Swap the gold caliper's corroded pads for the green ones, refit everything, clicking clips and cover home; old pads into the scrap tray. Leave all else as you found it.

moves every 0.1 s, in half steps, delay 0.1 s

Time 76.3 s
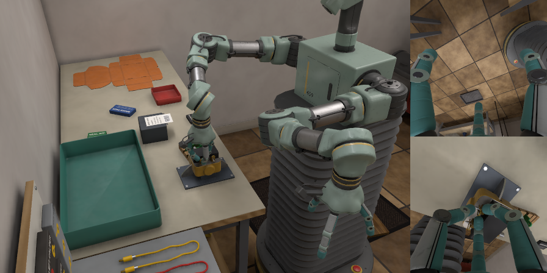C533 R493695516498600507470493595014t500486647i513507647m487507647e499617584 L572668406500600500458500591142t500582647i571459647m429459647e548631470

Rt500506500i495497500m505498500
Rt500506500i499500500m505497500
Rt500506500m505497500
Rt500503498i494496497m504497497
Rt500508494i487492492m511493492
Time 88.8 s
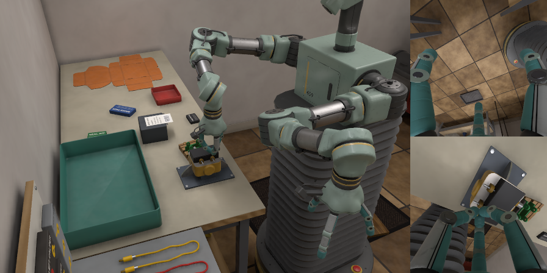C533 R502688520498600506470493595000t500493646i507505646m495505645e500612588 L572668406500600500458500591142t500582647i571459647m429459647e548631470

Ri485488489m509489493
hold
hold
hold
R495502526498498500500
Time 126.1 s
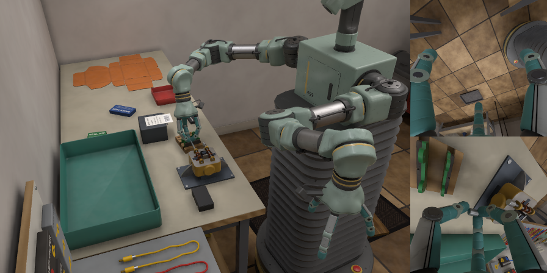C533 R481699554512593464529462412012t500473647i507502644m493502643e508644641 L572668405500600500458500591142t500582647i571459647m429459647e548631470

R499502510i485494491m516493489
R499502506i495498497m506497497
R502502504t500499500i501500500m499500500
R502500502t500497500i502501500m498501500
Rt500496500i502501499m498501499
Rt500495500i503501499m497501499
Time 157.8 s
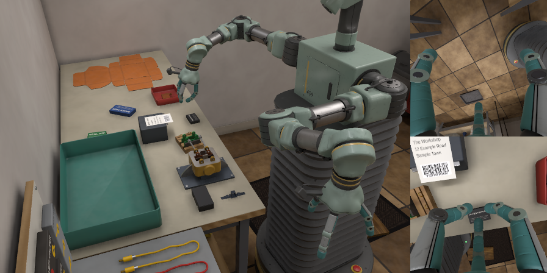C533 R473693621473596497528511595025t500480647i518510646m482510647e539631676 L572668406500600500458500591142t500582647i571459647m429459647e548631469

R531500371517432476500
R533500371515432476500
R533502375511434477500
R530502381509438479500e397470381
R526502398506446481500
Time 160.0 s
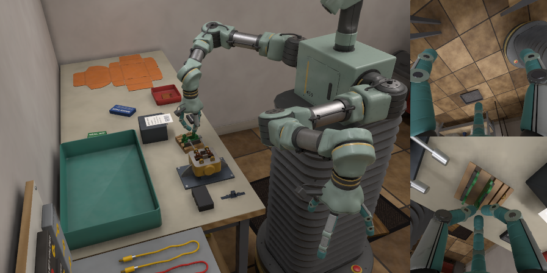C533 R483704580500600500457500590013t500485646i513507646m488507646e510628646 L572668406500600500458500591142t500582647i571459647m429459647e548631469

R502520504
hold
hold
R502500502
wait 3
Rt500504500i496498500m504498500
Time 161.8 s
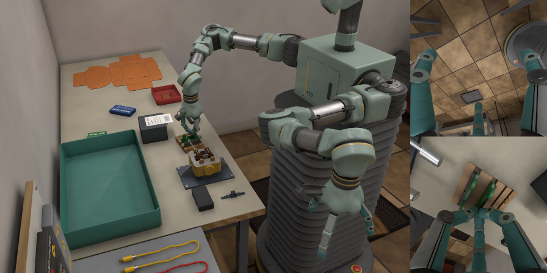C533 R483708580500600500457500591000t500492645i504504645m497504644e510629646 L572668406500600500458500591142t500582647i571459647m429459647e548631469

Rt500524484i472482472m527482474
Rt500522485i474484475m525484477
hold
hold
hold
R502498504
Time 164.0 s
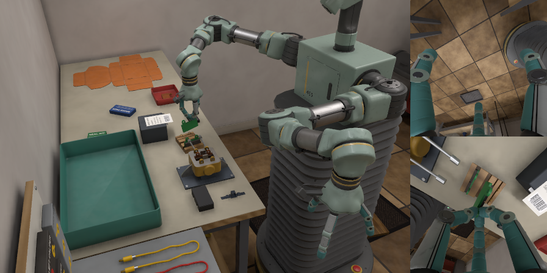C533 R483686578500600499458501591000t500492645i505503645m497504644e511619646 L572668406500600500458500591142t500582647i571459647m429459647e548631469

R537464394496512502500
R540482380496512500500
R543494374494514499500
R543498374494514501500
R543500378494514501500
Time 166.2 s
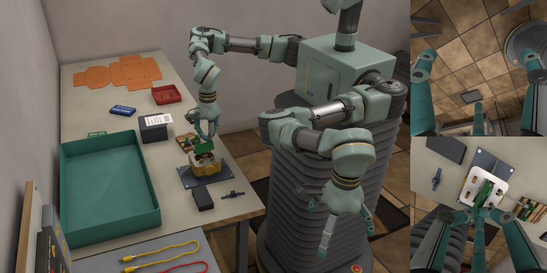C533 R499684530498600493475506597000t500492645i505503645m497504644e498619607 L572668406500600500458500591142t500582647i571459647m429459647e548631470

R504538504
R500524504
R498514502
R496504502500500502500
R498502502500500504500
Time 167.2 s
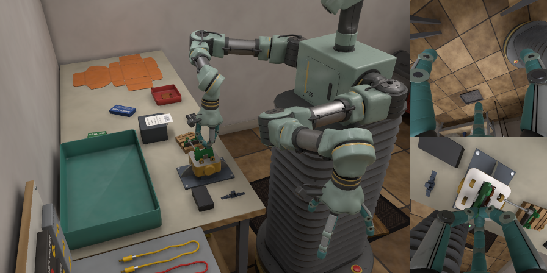C533 R498690529490599491475506597000t500492644i504503645m498504643e498622608 L572668406500600500458500591142t500582647i571459647m429459647e548631470

R506510503497500508500i465479460
R508510501497500506500
R510508499
R510506499500500504500
R510504501500500504500
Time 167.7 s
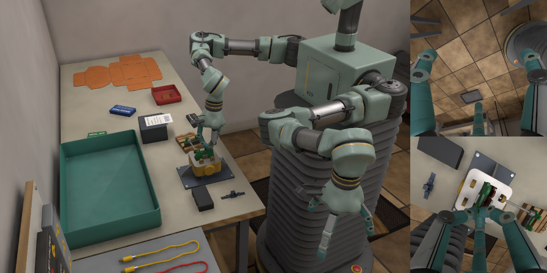C533 R499691529486599490475506597000t500492644i506503645m498504643e498623607 L572668406500600500458500591142t500582647i571459647m429459647e548631470

R508506503
R506508503i463479459
R504510502
R504510502502498500500
R502508502
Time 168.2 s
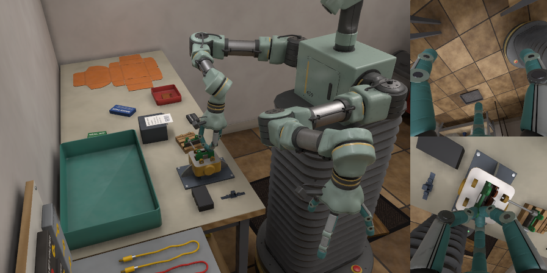C533 R500693529485598490475506597000t500492645i506503645m498504643e498624606 L572668406500600500458500591142t500582647i571459647m429459647e548631470

hold
hold
hold
R504508502498502502500
R504516502494504501500
R504524502494504501500
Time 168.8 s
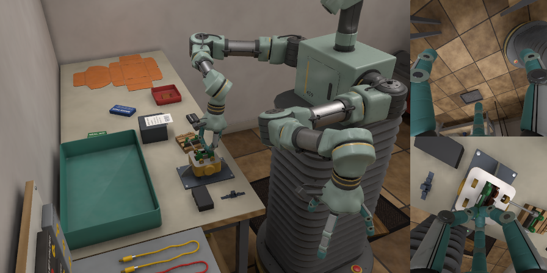C533 R500694529484598491475505597000t500492645i506503645m498504643e497625606 L572668406500600500458500591142t500582647i571459647m429459647e548631470

R502524502494504501500
R502520502498502502500
R502518502
R504512500502500500500
hold
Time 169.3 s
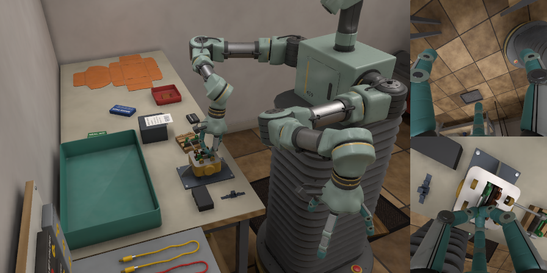C533 R500698529483598489477507597000t500492645i506503645m498504643e497628606 L572668406500600500458500591142t500582647i571459647m429459647e548631470

hold
R502500504
hold
hold
Rt500517490i478487483m519487484
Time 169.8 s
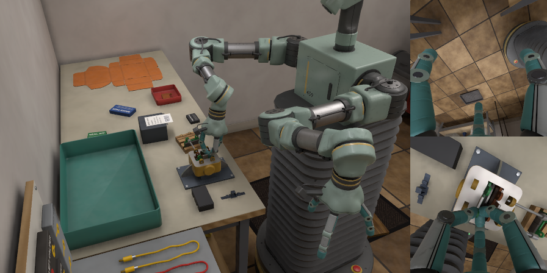C533 R500699528483598490477506597000t500492645i506503645m498504643e497628605 L572668406500600500458500591142t500582647i571459647m429459647e548631470

Rt500501500i499500500m501500500
Rt500499500i501501500m499501500
Rt500498499i501501499m498501499
Rt500498499i501500499m498500499
hold
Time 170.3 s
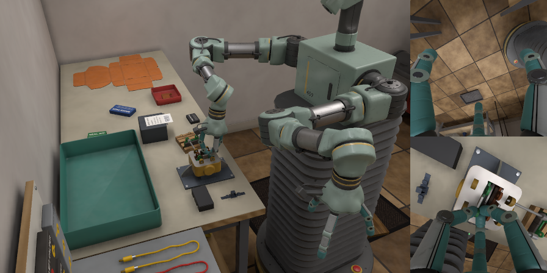C533 R500699529483598490477506597003t500490645i509505646m496506644e497628606 L572668406500600500458500591142t500582647i571459647m429459647e548631470

Rt500498500
hold
Rt500497501
Rt500497501i501501500
hold
Rt500497501
R502492500i502501500
R502474502t500496501
R500458502498504500500
R500448502498512498500m501499500
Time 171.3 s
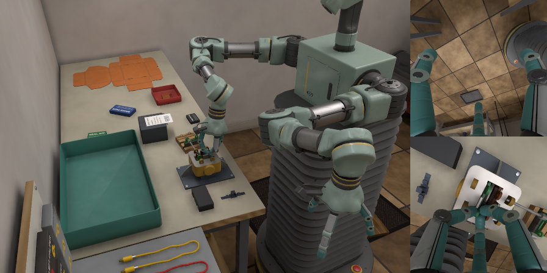C533 R500697528483598489476507597007t500486645i511505645m494506644e497626606 L572668406500600500458500591142t500582647i571459647m429459647e548631469

R496458503497534496500t500501501i501501501m498500501
R492472503491568489500i502501501m495501502
R487488505488600484500t500500501i502502501m494501502
R484496502486622482500m495501502
R482498502486632482500
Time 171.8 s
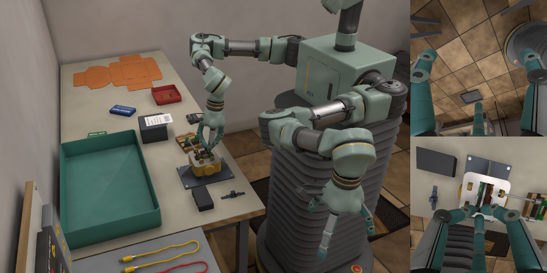C533 R499690528486599491515512598011t500486646i512507646m490507645e497626607 L572668406500600500458500591142t500582647i571459647m429459647e548631470

R484498502488636482500m498501501
R486498502488638482500
R485500504490638483500
R483500504492638485500
R483500504494638485500
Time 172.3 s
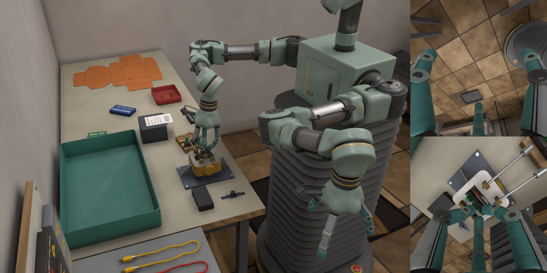C533 R495690528491599494590511543013t500486646i513507646m488507646e497633605 L572668406500600500458500591142t500582647i571459647m429459647e548631470

R484500502496640485500
R484500502495640487500
R484502502497638488500
R486502502499634490500
R486502502501624492500
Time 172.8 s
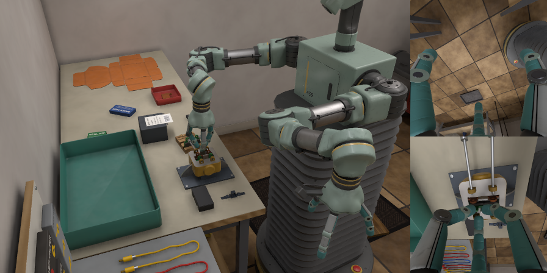C533 R491690528496600498586502450013t500486646i513507646m488507646e498639603 L572668406500600500458500591142t500582647i571459647m429459647e548631470

R488500503501608494500
R492500503501586494500
R494500503500564496500
R498500504500542498500
hold
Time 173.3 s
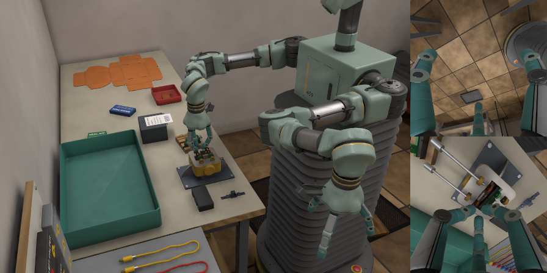C533 R489690528500600500537500407013t500486646i513507646m488507646e498643601 L572668406500600500458500591142t500582647i571459647m429459647e548631470

R502500504500510500500
hold
hold
R502500502
R502502502
R502512502t500504498i493496497m506496497
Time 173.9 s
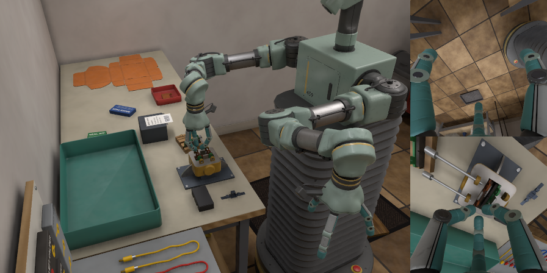C533 R489690528500600500530500405013t500486646i513507646m488507646e498643601 L572668406500600500458500591142t500582647i571459647m429459647e548631470

R502524502t500501500i498499500m501499500
R502534504t500506498i492495496m508495496
R504536504500498500500t500512494i486492490m515491490
R502534504t500501500i498499500m501499500
R502528504t500496502i505503503m495503503
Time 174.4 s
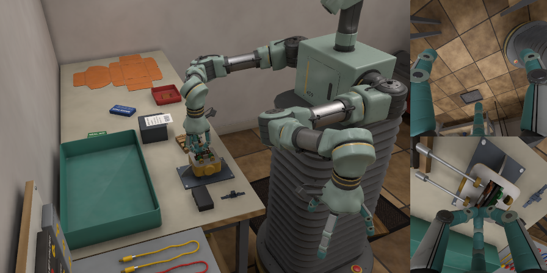C533 R489695528500600500531500405000t500492644i506503643m494503643e498647601 L572668406500600500458500591142t500582647i571459647m429459647e548631470

R502520502
R504512502t500497502i504503502
Rm498502501
Rt500497502m499501501
hold
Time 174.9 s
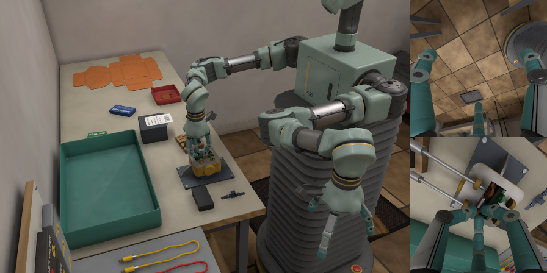C533 R489698528500600500531500405009t500489646i511507647m489507647e499648601 L572668406500600500458500591142t500582647i571459647m429459647e548631470

hold
Rt500496502
Rt500498501i496497500m505497500
Rt500499501
Ri495497500m505497500
Rt500506497i492495495m509495494
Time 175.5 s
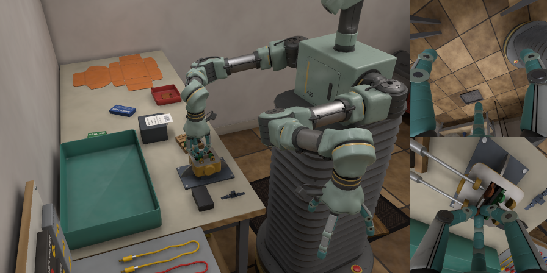C533 R489698528500600500531500405005t500489646i509505647m491505648e499648601 L572668406500600500458500591142t500582647i571459647m429459647e548631470

Rt500519489i476486481m525485480
Rt500530478i466479464m535478463
R502500504t500533474i464478459m536478458
R502500504t500532475i464479461m536479460
R502502504i467480464m534479461
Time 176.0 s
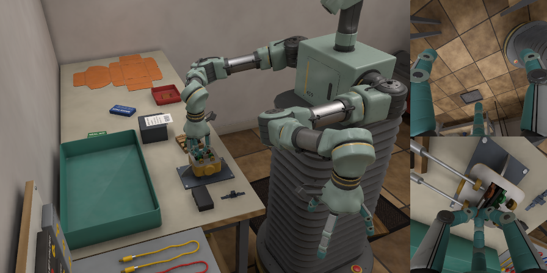C533 R489698528500600500531500405000t500491645i503503643m497503644e499648601 L572668406500600500458500591142t500582647i571459647m429459647e548631470

R502504504
hold
hold
Ri467479463
hold
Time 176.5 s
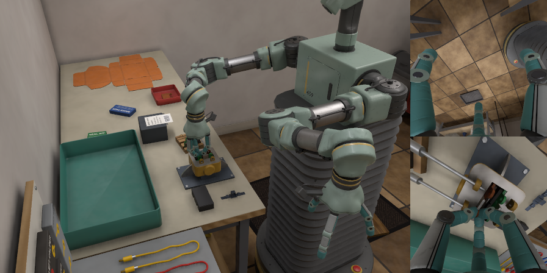C533 R489699528500600500531500405000t500492645i503504643m496503644e499649601 L572668406500600500458500591142t500582647i571459647m429459647e548631470

R502496502
R504492500
R504484498500502500500i467479463m535479460
R504476498
R504466498
R504460496
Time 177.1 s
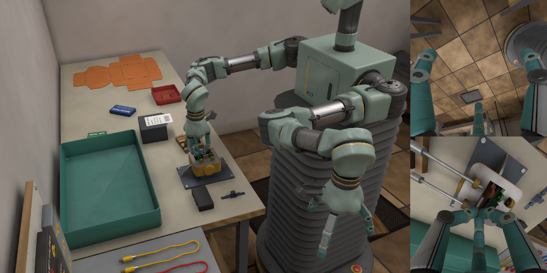C533 R489695528500600500530500405000t500492645i503504643m496503644e498647600 L572668406500600500458500591142t500582647i571459647m429459647e548631470

R504458496
R505456495
R504450496
R504444498
R502442500
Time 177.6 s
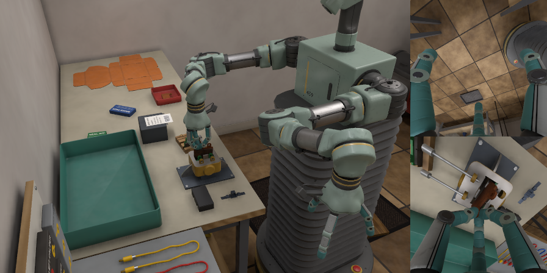C533 R489686526500600500530500405000t500492644i502504643m496503644e498640599 L572668406500600500458500591142t500582647i571459647m429459647e548631470

R504450502
R504464502t500530477
Ri469478464
hold
hold
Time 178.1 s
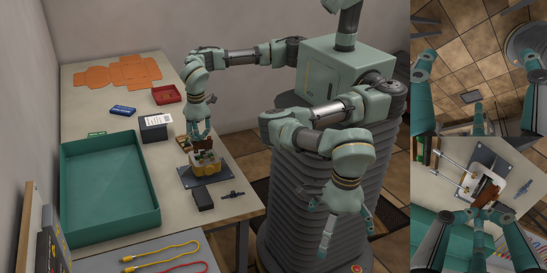C533 R490679526500600500530500405000t500492644i501505643m496503644e497635598 L572668406500600500458500591142t500582647i571459647m429459647e548631470

hold
R497500528500492502500
R489500555499484506500
R481500590499472508500
R476500616499466510500
R474498630499460512500
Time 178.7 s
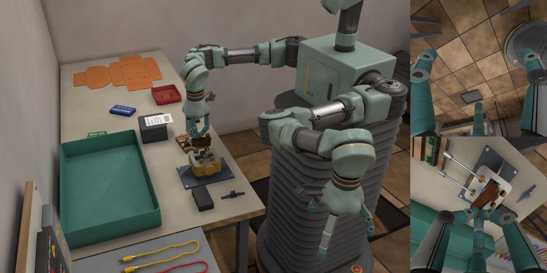C533 R487679535497600500539501408000t500492644i501505643m496503644e498635610 L572668406500600500458500591142t500582647i571459647m429459647e548631470

R474498638500458514500
R474500638502458514500
R474500638502458514500
R474502638504458515500
R473500640504458515500
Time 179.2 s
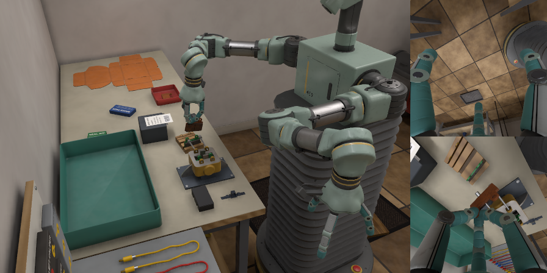C533 R481679562488599498564506423000t500493644i501505643m496503644e505632637 L572668406500600500458500591142t500582647i571459647m429459647e548631469

R471500642506458515500
R471500642506458515500
R471500640506458515500
R471500640508458515500
R473500640508458515500
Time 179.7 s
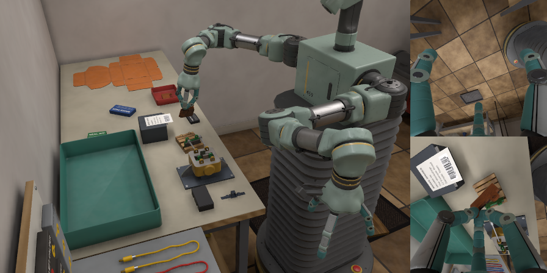C533 R475679589478597496582516445000t500493644i501505643m496503644e520631660 L572668406500600500458500591142t500582647i571459647m429459647e548631469

R473500640510458517500
R471502640510458517500
R471502640512458518500
R471502640512458516500
R471500640512460516500
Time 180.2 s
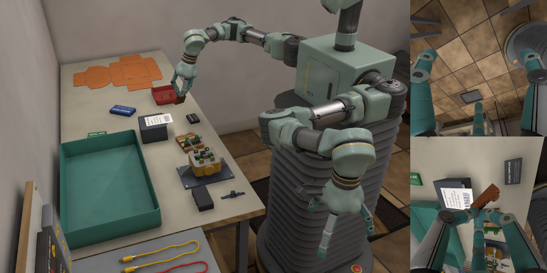C533 R469679617468595495592529473000t500493644i501505643m496503644e538630676 L572668406500600500458500591142t500582647i571459647m429459647e548631469

R471500640514460518500
R471502640514460518500
R473502640516460518500
R473502640516460516500
R473502640516460518500
